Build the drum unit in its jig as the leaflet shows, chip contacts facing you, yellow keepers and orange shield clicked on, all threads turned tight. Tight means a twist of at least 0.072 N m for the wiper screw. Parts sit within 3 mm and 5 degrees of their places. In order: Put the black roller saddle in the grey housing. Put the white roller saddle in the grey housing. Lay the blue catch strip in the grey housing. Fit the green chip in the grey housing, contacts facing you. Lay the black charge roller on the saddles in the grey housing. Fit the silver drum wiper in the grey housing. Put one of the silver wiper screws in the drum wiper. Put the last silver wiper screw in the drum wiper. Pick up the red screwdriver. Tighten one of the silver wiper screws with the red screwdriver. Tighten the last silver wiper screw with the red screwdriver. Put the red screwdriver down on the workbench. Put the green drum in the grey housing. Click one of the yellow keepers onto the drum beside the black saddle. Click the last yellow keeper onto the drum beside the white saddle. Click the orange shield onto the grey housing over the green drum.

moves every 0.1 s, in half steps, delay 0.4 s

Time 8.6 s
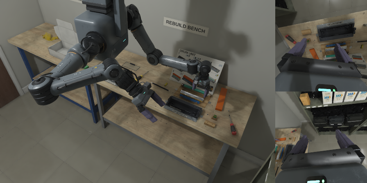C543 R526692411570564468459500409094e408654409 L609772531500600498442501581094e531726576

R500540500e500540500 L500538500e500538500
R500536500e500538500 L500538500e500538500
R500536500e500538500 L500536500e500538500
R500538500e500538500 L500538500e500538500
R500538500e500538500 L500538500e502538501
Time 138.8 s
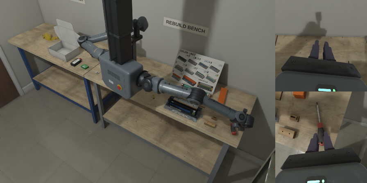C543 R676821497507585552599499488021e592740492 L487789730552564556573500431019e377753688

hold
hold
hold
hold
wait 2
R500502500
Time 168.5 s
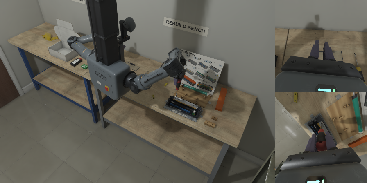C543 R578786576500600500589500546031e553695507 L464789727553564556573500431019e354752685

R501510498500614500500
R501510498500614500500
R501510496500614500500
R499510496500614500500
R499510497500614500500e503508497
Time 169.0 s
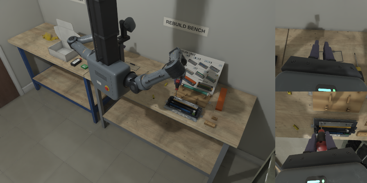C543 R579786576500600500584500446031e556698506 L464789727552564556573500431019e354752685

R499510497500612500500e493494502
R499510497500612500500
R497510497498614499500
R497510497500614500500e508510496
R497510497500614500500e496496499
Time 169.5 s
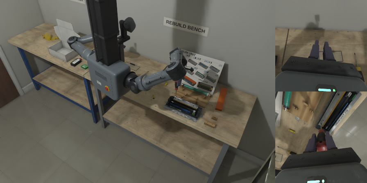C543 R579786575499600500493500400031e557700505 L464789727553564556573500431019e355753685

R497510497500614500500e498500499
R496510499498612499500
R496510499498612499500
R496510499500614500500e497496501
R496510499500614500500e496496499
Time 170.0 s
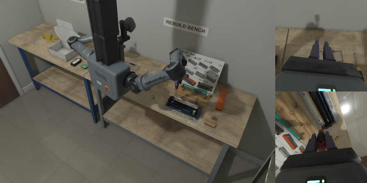C543 R579786574500600500414500449031e557700504 L464789727553564556573500431019e355753685

R496510499500614500500
R496510499500606500500
R498510499500566500500
R498510499500524500500
hold
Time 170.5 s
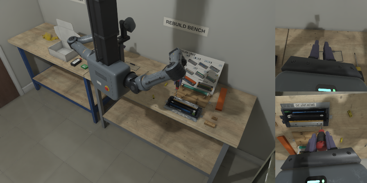C543 R578786574500600500414500551031e557700504 L464789727552564556573500431019e355753685

hold
R498500499
R498490499500494500500
R500488500499454502500
R503494499499410502500
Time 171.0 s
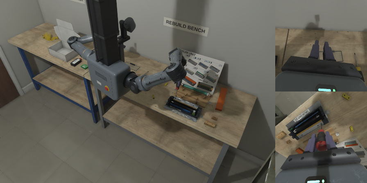C543 R578786575500600500441500580031e558701503 L464789727553564556573500431019e355753685

R504498499500392500500
R503500499501390498500
R502500501501390498500
R502500501500390500500
R504498501500390500500
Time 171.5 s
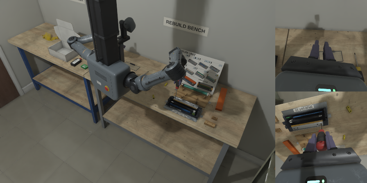C543 R578785574499600500411499545031e556700504 L464789727552564556573500431019e355753685

R504498501500390500500
R501500503500388500500e500500500
R502500501500388500500
R502500501500390500500e497496501
R501500503502390501500e500498500
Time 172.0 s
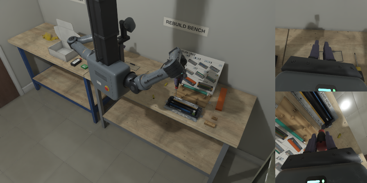C543 R579784575500600500417500444031e553696505 L464789727552564556573500431019e355753685

R499500504502388501500e509508499
R499500502500388500500
R499500502500390500500e496494505
R499498502500390500500e505506497
R497498501500388500500
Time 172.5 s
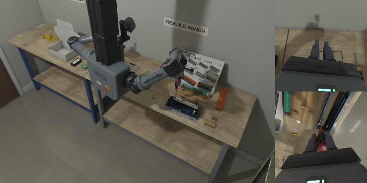C543 R579785575500600500520500402031e553696506 L464789727552564556573500431019e355753685

R497500501500388500500
R497500501502390501500e498500499
R497500501502390501500e508512494
R498502499500388500500
R498504499500396500500
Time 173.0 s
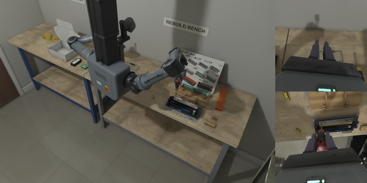C543 R578785575500600500592500461031e553695506 L464789727552564556573500431019e355753685

R498510499500436500500
R498514499500486500500
R500510500500544500500
R502510501500590500500
R502510501500610500500
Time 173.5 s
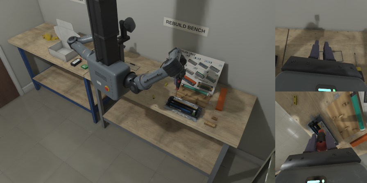C543 R578786576500600500581500558031e552695507 L464789727552564556573500431019e355753685

R501510498500614500500e522524492
R501510498500612500500e518522491
R501510498500614500500e508510496
R501510498500614500500
R501510498500612500500
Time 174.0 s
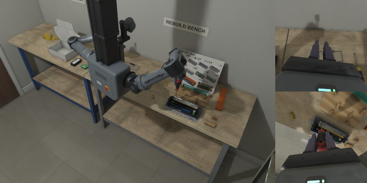C543 R578786576500600500599500486031e556697506 L464789727553564556573500431019e355753685

R499510497500614500500
R499510497500614500500
R499510497500612500500e499500497
R499510497500614500500e497498497
R497510497500614500500
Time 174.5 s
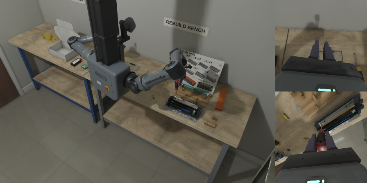C543 R579786575500600500545500411031e557699505 L464789727553564556573500431019e355753685

R497510497500612500500e508510494
R497510497500612500500e498496499
R496510499500614500500e498500499
R496510499500614500500
R496510499500614500500e508510496
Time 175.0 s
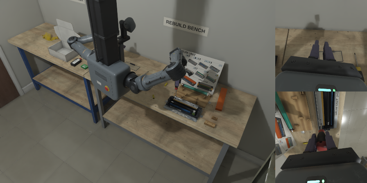C543 R579786575500600500435500424031e558701504 L464789727553564556573500431019e355753685

R496510501500614500500e497496501
R496510501500614500500e499498502
R496510501500612500500
R497510501500604500500
R498510499500566500500
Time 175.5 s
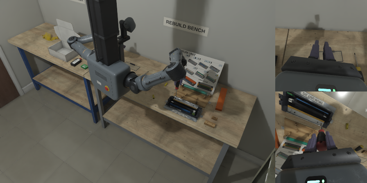C543 R578786575500600500402500521031e557700504 L464789727553564556573500431019e355753685

R498510499500524500500
R498510499500506500500
hold
R499508497
R499500497
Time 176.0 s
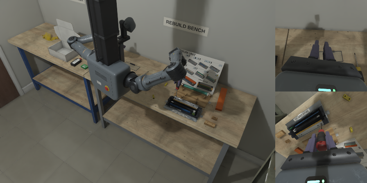C543 R578786575500600500439500580031e558701504 L464789727553564556573500431019e354753685

R499490497500494500500
R501488498500454500500
R503494499500410500500
R503498499500392500500
R502500501500390500500
R502500501500390500500
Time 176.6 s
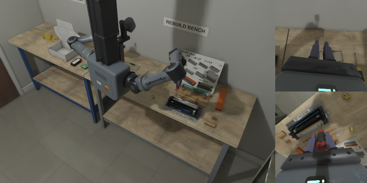C543 R578785574500600500434500576031e557700504 L464789727552564556573500431019e354753685

R502500501500390500500
R502498501500390500500
R502498501500390500500
R502500501502388501500e501502498
R501500503502388501500e508508496
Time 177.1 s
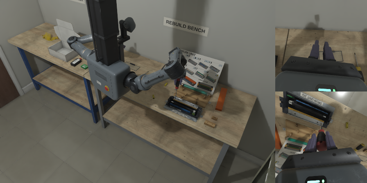C543 R578785574500600500400500493031e555697505 L464789727552564556573500431019e355753685

R501500503500390500500
R501500503500390500500e494494504
R499500502500388500500e505508497
R499500502501388498500
R499500502502390501500
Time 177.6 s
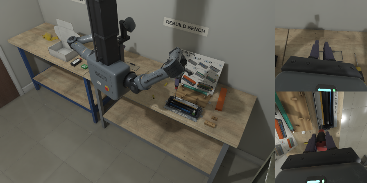C543 R579785575499600500458500409031e554696505 L464789727552564556573500431019e355753685

R499498502500390500500e504502499
R499498502500388500500
R497500501500388500500
R498500499500390500500e500502500
R498500499500390500500e510512495
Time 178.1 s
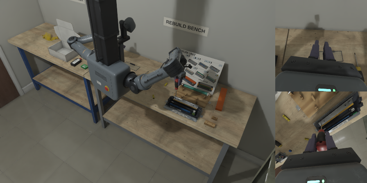C543 R579785575500600500568500426031e553695506 L464789727552564556573500431019e355753685

R498502499500388500500
R498504499500396500500
R498510499499436502500
R500514500499486502500
R500510500500544500500
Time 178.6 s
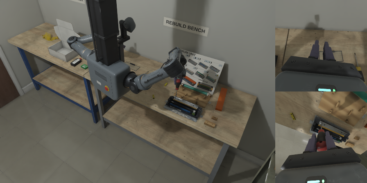C543 R578785576500600500597500524031e553695506 L464789727553564556573500431019e355752685

R500510500500590500500
R500510500500610500500
R501510498500614500500
R501510498500614500500
R501510498500614500500
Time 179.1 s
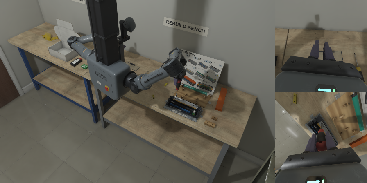C543 R578786576500600500592500538031e554696506 L464789727553564556573500431019e355752685

R501510498500612500500
R501510498500612500500
R501510498500614500500
R499510497500614500500
R499510497500614500500e496496501
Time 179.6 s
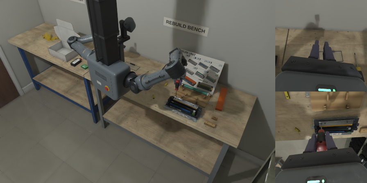C543 R579786576500600500584500446031e557699505 L464789727552564556573500431019e354752685

R499510497500614500500e494494500
R497510497500614500500
R497510497498612499500
R497510497500612500500e496496501
R497510497500614500500
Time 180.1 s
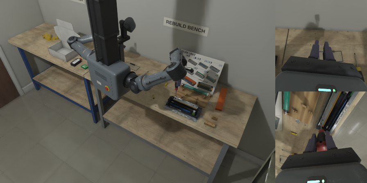C543 R579786575499600500482500402031e557700505 L465789727553564556573500431019e355753685

R496510499500614500500
R496510499498614499500e507508498
R496510499500614500500e495494503
R496510499500614500500
R496510501498612499500
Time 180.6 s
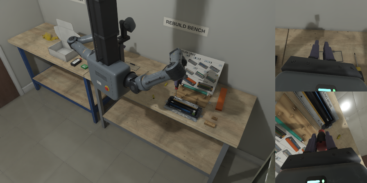C543 R579786574500600500405500468031e557701504 L464789727552564556573500431019e355753685

R497510501500606500500
R498510499500568500500
R499510497500526500500
hold
hold
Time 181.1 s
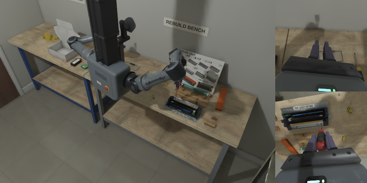C543 R578786575500600500425500566031e558701504 L464789727553564556573500431019e355753685

R498500499
R498492499500496500500
R501488498500460500500
R503492499499420502500
R503498499499402502500
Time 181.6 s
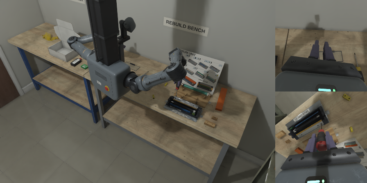C543 R578786575500600500439500579031e558701504 L464789727553564556573500431019e355753685

R502500501500398500500
R502500501501398498500
R503500499501400498500
R502500501502398501500
R502504501500406500500
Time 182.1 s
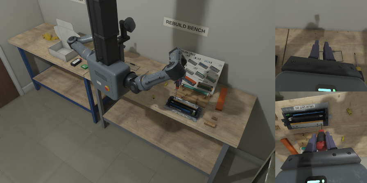C543 R578785574499600500405499530031e556698504 L464789727552564556573500431019e355753685

R502510501500442500500
R500514500500488500500
R498510499500540500500
R498510499500584500500
R496510499500602500500
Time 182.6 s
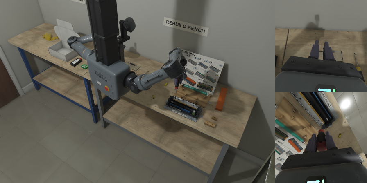C543 R579786574500600500417500444031e554696505 L464789727552564556573500431019e355753685

R496510499500600500500
R498510499500564500500
R498510499500526500500
hold
hold
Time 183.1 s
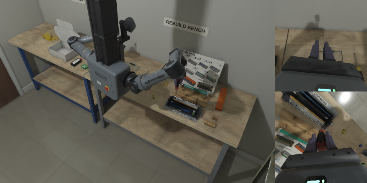C543 R578786575500600500401500486031e555698505 L464789727553564556573500431019e355753685

R498496499500496500500
R501482498500478500500
R508476496500442500500
R518482491500408500500
R528490484500394500500
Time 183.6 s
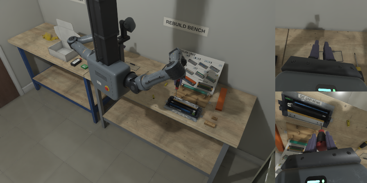C543 R578786575500600500401500511031e556699504 L464789727552564556573500431019e355753685

R539498479500390500500
R547500472500390500500
R555498468501392498500
R560500465501390498500e485484508
R561500463500390500500e486480516
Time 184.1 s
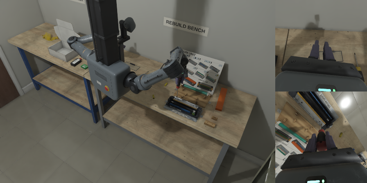C543 R583782572499600500419500442031e552695504 L464789727553564556573500431019e355753685

R563500462500390500500e489482520
R563500462500390500500
R559500463501390498500
R553498467501392498500
R546500471500394500500e514506509
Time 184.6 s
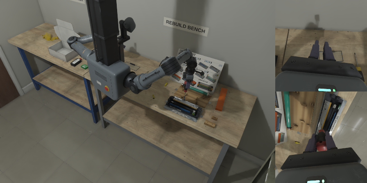C543 R597782563499600500500500400031e549692506 L464789727553564556573500431019e355753685

R537500477500394500500e527526488
R527502482500392500500e532538475
R516504489500392500500e529536476
R506506494500392500500e521526482
R501506498500396500500e506506496
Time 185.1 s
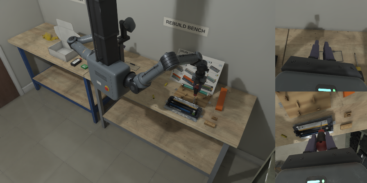C543 R613782552500600500591500458031e551691511 L464789727552564556573500431019e355753685

R500504500500432500500
R498502499500476500500
R500500500500496500500
hold
hold
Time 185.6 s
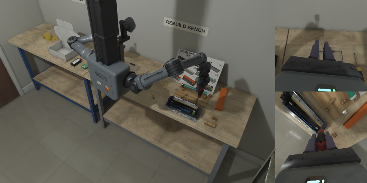C543 R616784550500600500585500552031e555696507 L464789727552564556573500431019e355753685

R500508500
R498516499500508500500
R500514500500548500500
R502508501500590500500
R502508501500610500500
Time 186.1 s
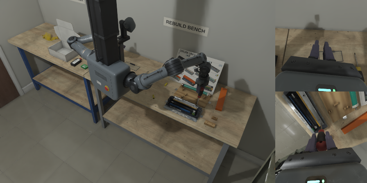C543 R616784550500600500582500557031e555696508 L464789727552564556573500431019e355753685

R500508500500614500500e511522487
R501508498501614498500e508516490
R501508498500616500500e504508493
R501508498500616500500e504506495
R501508498500614500500e499500497
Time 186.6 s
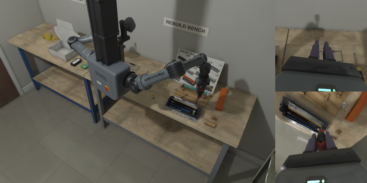C543 R617785550499600500600500492031e558701505 L464789727552564556573500431019e355753685

R499508497500614500500e502506494
R499506497500614500500e501502496
R499506497500614500500e501504496
R499508497500614500500e499502497
R499508497500614500500e498500499
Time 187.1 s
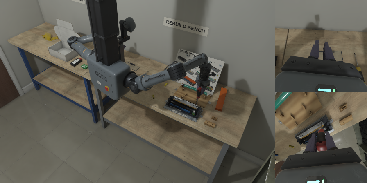C543 R617786550500600500538500408031e558702504 L464789727552564556573500431019e355753685

R496508499500614500500e501502496
R496508499498614499500e502504494
R496508499500614500500e502506494
R496508499500614500500e499500497
R496508499500614500500e501504496
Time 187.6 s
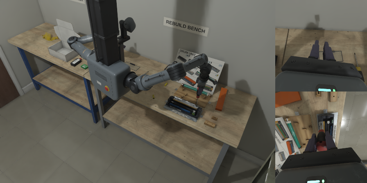C543 R617786549499600500445500417031e558701504 L464789727552564556573500431019e355753685

R496508501500614500500e500500500
R497508501500614500500e503506499
R497508501500614500500e503504499
R497508501500614500500e504506495
R497508501500614500500e503504497
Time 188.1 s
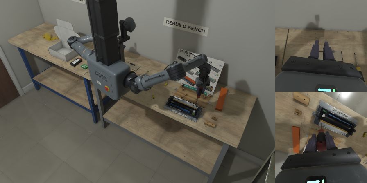C543 R616786549500600500401500510031e558701503 L464789727552564556573500431019e355753685

R497508501500608500500e503506497
R497508501500566500500
R497508501500522500500
hold
hold
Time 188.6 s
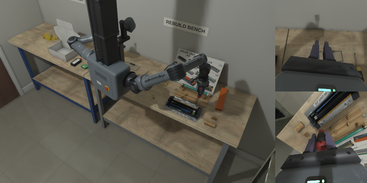C543 R616786549500600500473500596031e558702503 L464789727553564556573500431019e355753685

R498498499
R498490499500492500500
R501488498500454500500
R503494499500412500500
R501498498500392500500
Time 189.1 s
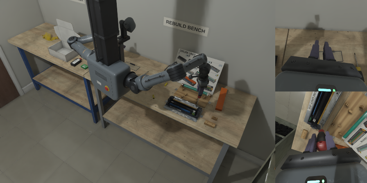C543 R616786550500600500492500600031e558702503 L464789727552564556573500431019e355753685

R501500498500390500500
R501498498500390500500e493488508
R503498499500388500500e500500500
R503500499500388500500
R503500499500390500500e502500501
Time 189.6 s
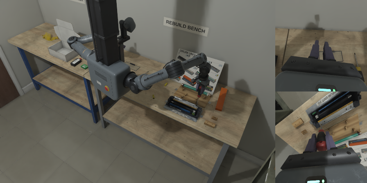C543 R616784549500600500424500565031e555697506 L464789727552564556573500431019e355753685

R502500501500390500500e503502499
R502500501500390500500e502502501
R502500501500390500500e503506497
R501500503500388500500e502502501
R501500503500388500500e502502501
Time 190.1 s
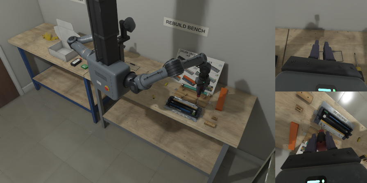C543 R616784549500600500407500464031e555697507 L464789727552564556573500431019e355753685

R501498503500390500500e499500502
R502500501502390501500e500500500
R502500501502388501500e503500499
R499500502500388500500e499498502
R499498504500390500500e500502500
